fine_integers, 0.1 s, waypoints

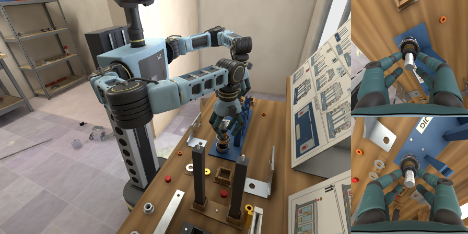R 469 -120 122, 0 0 -100, 80 61 0, 28, tips 19 -22 131, 19 22 131, -19 22 131, -19 -22 131. L 448 178 122, 0 0 -100, 90 -44 0, 28, tips 18 22 131, 19 -23 132, -19 -22 131, -19 22 131. Base. Camera 584 -653 543, -43 72 -55, 89 45 -10
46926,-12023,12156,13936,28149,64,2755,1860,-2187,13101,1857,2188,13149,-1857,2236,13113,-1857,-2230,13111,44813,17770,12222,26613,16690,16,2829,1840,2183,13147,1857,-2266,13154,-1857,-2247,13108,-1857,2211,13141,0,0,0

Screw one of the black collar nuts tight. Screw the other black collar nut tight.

46875,-12114,12117,15246,27469,52,1007,1860,-1760,13052,1857,1512,13051,-1857,1644,13012,-1857,-1638,13010,44711,17881,12267,27370,15423,1,953,1840,1878,13142,1857,-1915,13152,-1857,-1941,13107,-1857,1856,13137,2,31,2
